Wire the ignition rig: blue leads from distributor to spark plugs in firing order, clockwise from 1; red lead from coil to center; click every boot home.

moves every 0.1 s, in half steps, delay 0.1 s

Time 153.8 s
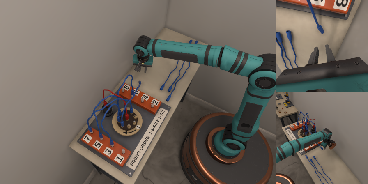C557 R511731433502599512401500515024

hold
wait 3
R502496498
R501496496
hold
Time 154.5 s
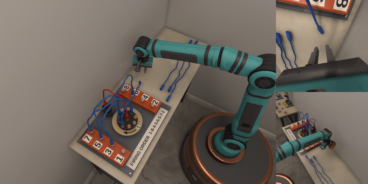C557 R511731433502599512401500515024

hold
hold
R491508493500484500500
R484522486498468500500
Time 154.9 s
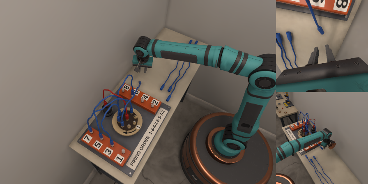C557 R510732432501599512401500511024

R479540477498462500500
R486550471498468500500
R494558466
R499560464
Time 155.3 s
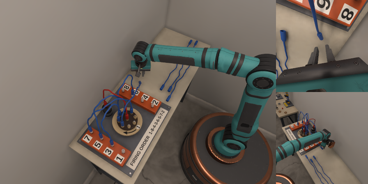C557 R507741427500599511400500494024

R502550470500498502500
R501534478
R503516488
R502506494500500500496
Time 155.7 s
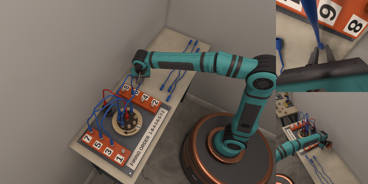C557 R507747424499599511400500493024

hold
R502498498500500500480
hold
R502498498
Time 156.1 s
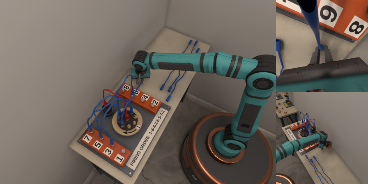C557 R507748424499599511400500493016

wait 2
R502472506496502500500
R504446506488508499500
R509422483470520500500
R515416447452534501500
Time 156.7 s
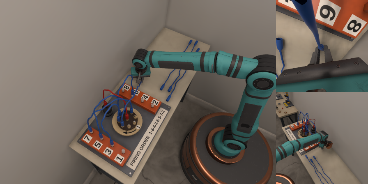C557 R508742424500600507400500496016

R518422408436546506500
R522428385426552510500
R523430373425556518500
R520428372429556522500
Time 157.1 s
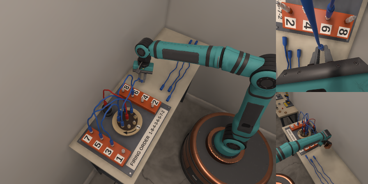C557 R511730409492595471403499523016

R513436384440548523500
R503454401454538520500
R492486426473522513500
R488512448488512507500
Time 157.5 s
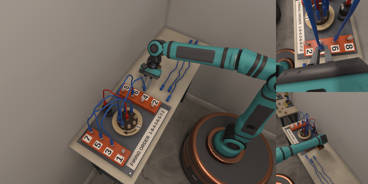C557 R512720390470579447413500549016

R489526469
R494524485
hold
hold
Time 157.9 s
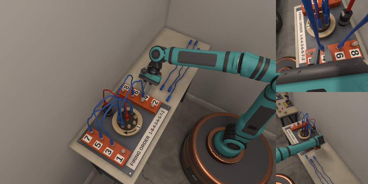C557 R510724385467577445414500552016

hold
R502498499
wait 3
R502500499
R502504499
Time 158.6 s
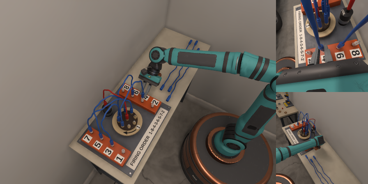C557 R510724385467577445414500552016

R502510499
R502512499
R502512499
R502510499
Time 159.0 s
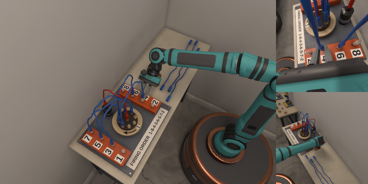C557 R510726385467577445414500552016

R502510499
R502510499
R502510499
R502512499
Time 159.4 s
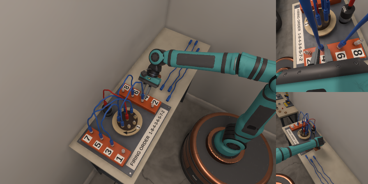C557 R510728385466576445414500552016

R501514497
R501518497
R501518497
R500520496
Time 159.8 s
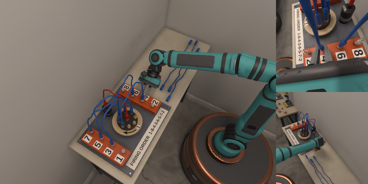C557 R510729385466576444414499552016

R500524496
R500528496502500496500
R499530494
R499528494
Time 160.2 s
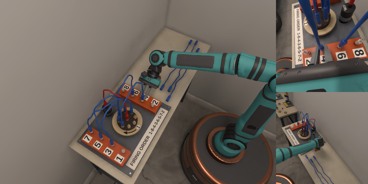C557 R510731385466576444414500552016

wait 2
R501510497
R502500499
R502496499
R503492498
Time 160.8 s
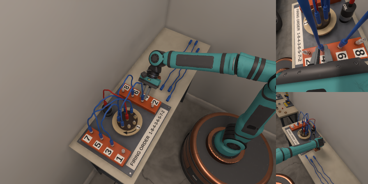C557 R510731385467576444414500552016

hold
hold
R503496498
hold
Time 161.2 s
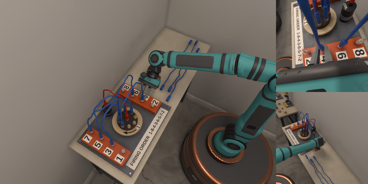C557 R510731385467577445414500552016

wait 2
R502496499500500500510
R502496499500500500508
hold
R502498499
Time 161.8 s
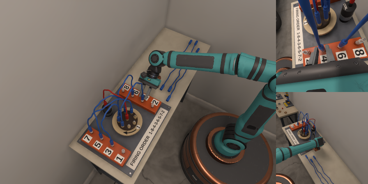C557 R511730385467577445414500552024

R503498501
R511482514
R522462533
R531450547502494499500
R534452549505488497500
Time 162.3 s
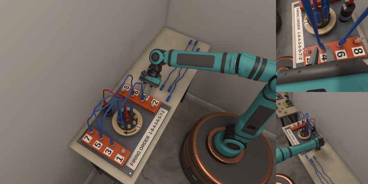C557 R513726390467577445414500551024

R534468545515466494500
R534482540528440489500
R533498535541416488500
R531508529548402492500
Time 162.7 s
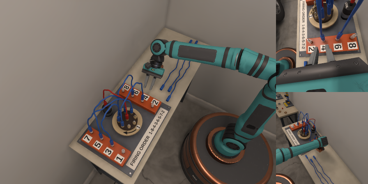C557 R518722397483584448405499531024

R529512524553396499500
R528512524553392507500
R529512522553392516500
R527512523550392524500
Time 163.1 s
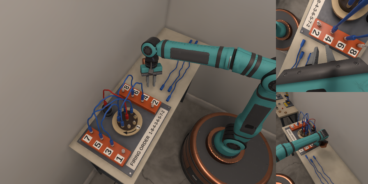C557 R523724401507596474405499469024

R527512522545394532500
R527510522539394539500
R527510521531396544500
R528508519525398547500
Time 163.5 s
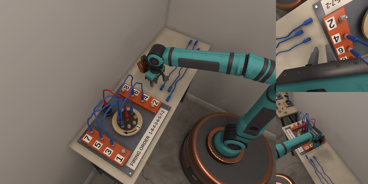C557 R528727406495600502444499417024

R526506517517406546500
R525504516510414543500
R524502515503422540500
R523500514497428538500
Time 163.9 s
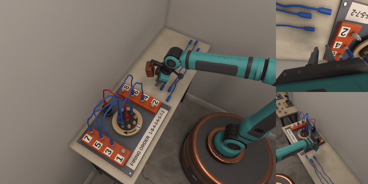C557 R532728409468595501497500400024

R524498513493428536500
R523496511489428535500
R524498512485424535500
R525498513481420535500
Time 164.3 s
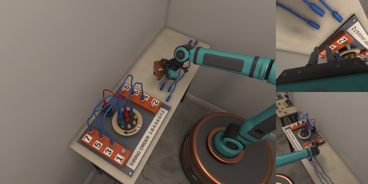C557 R536728411451584475545499411024

R527506513477420533500
R526516515474424528500
R522534511476438522500
R518546508480454513500
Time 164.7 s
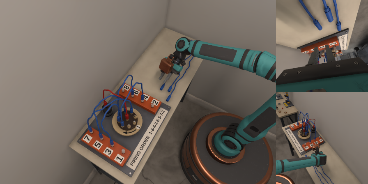C557 R540730414454571446577500436024

R511546501488472507500
R506536498
R505518497498494501500
R503508498
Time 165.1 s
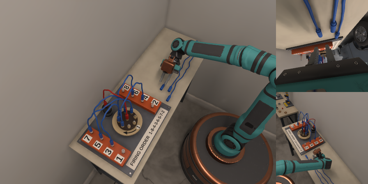C557 R542737414461564434586500449024

hold
hold
hold
R501518497502500499500
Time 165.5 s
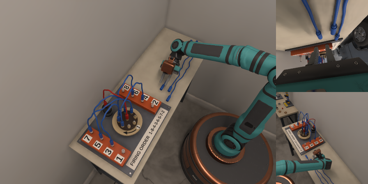C557 R542738415461564433587500450024

R501538497
R501552497
R501550497
R502536499
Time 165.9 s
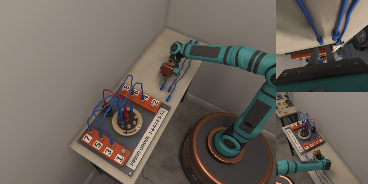C557 R542746414462564434587500450024

R502524499
R502510499
R501504497500500500496
hold
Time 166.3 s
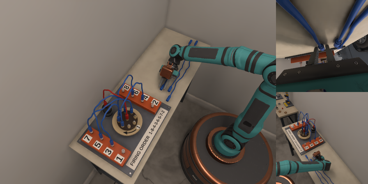C557 R542749414462564434587500450020

R501498497500500500480
hold
hold
hold
R500470496503498498500
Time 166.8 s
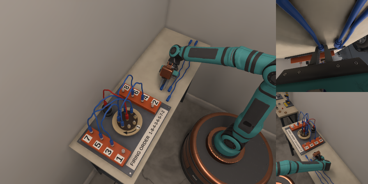C557 R542749414462564434587500450016

R496442486510494494500
R491418464525484488500
R483412441540474482500
R477424424552468479500
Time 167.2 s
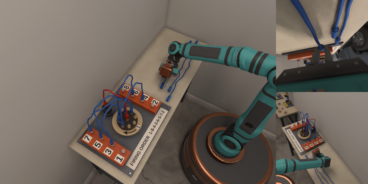C557 R540736408474577442591500459016

R475438419559466479500
R475454419560464482500
R473460423559464486500
R474464424557464487500
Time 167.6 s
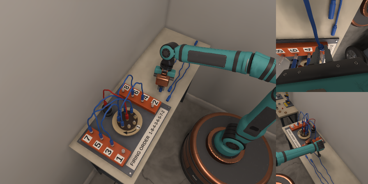C557 R535729394494595470598500480016

R473466426557466491500
R471468426558464496500
R469470425558464499500
R465472424556460502500
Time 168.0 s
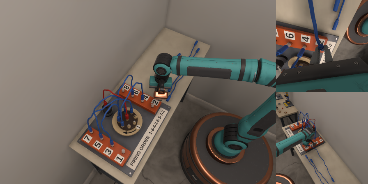C557 R530724383500600500600500499016

R461472422556458506500
R456476418556454509500
R448478409555448515500
R442484397554442518500
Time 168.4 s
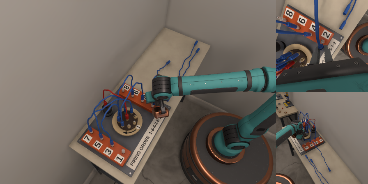C557 R522720369491594533596500526016

R439488390548438521500
R444492394539442521500
R449494413531450519500
R448496462518464516500
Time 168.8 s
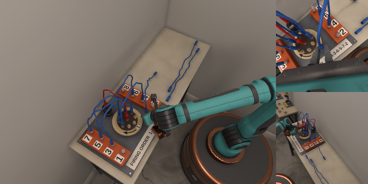C557 R512718350466580549582500558016

R444500507510478510500
R445506540
R453512547
R470516538
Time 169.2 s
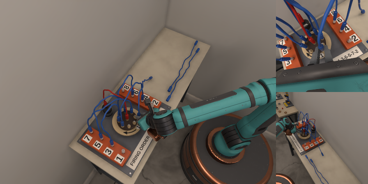C557 R502720353458577548576500565016

R486516522
hold
hold
R502500501
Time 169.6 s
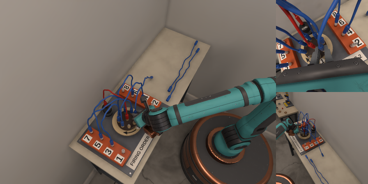C557 R500722356458577548576500565016

hold
hold
hold
hold
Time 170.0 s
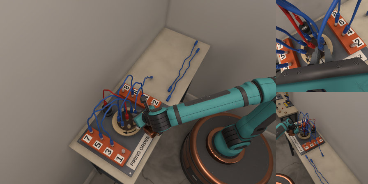C557 R500722356458577548576500565016

R503498503
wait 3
R503498500
R503502500
R503506500
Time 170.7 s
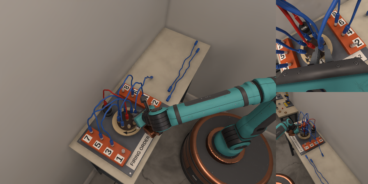C557 R500722356458577548576500565016

R502510501503498500500
R502512501
R502510501
R502510501500500500500
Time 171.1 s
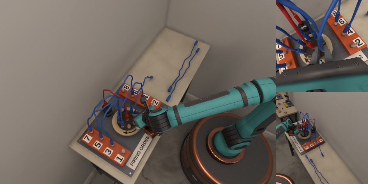C557 R500724356458576549575499566016

R503510500
R503510500
R502510501
R502512501
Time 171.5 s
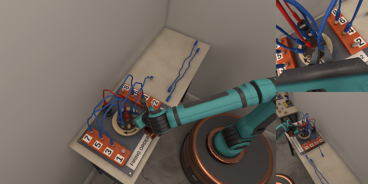C557 R500726356457576549575500566016

R502516501
R500516503
R500518503
R500522503
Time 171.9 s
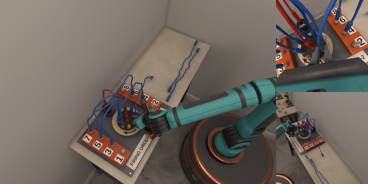C557 R500727356457576549575500566016

R499524504
R499522504
R499524504
hold
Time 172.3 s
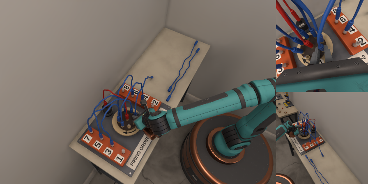C557 R500728356457575550575500566016

hold
R500512503
R503500500
R503496500
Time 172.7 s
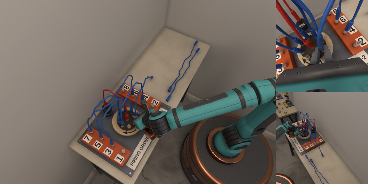C557 R500728356457575550575500566016

R503494500
hold
hold
R503494500499500502510
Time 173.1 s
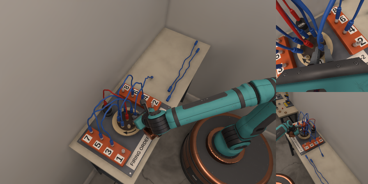C557 R500728356458576549575499566016

R503494500499500502508
R503494500
hold
R509488492
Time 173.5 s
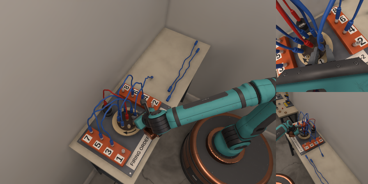C557 R500728356457576548575500566024

R524470476
R539454465498504499500
R549450463497508497500
R556456485492524493500
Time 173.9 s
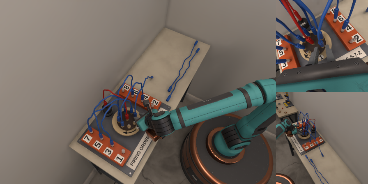C557 R507721350460577549577500564024

R565468516483548489500
R576478550471574485500
R583488573464592485500
R584490586458602490500
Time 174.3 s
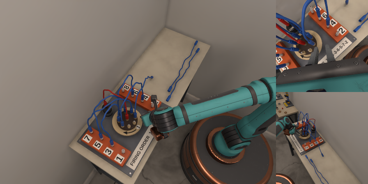C557 R518717357483586548594501533024

R583492590458606494500
R581490590457606500500
R578490590460606507500
R574490591464606513500
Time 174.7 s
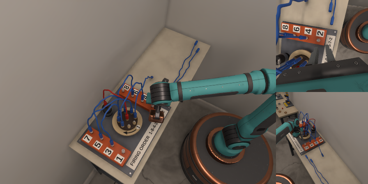C557 R531716372508596526595501470024

R564492591468608518500
R551496593476610519500
R538500596484612519500
R526504597490612516500
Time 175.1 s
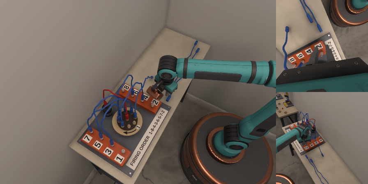C557 R541716388506600504556500417024

R513508598495614514500
R499512598500614509500
R491514601503616505500
R484514601504616502500
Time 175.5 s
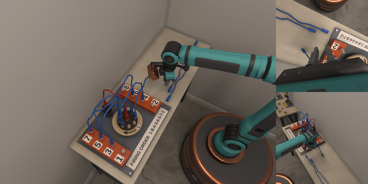C557 R541718408501600499481499402024

R482514600502616502500
R479512602502614501500
R479512602503614501500
R477510604502614499500
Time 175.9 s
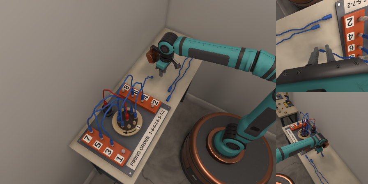C557 R538720423500600499428499431024

R477510602501616499500
R475512599499614497500
R474520589501610498500
R476534566500594500500
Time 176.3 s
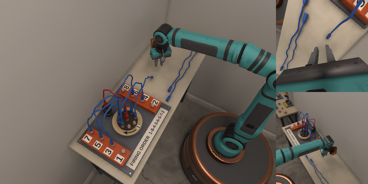C557 R534723441500600498400500493024

R478546534500570500500
R484546507500544500500
R491536494500522500500
R496520491
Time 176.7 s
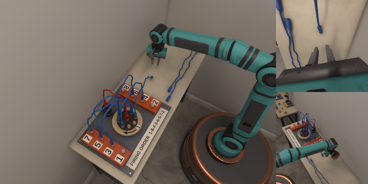C557 R530731445500600498404500527024

hold
hold
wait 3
R501496496
hold
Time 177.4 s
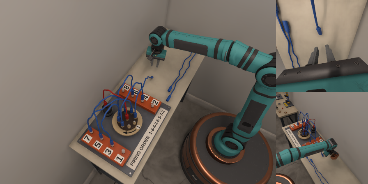C557 R530732445500600498404500527024

hold
R501498496
hold
hold
hold
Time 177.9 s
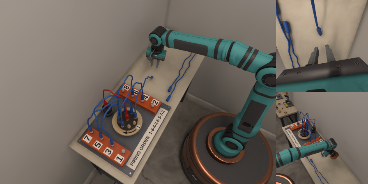C557 R530732444500600498404500527024

R497520482
R493542467
R489566453
R488570451
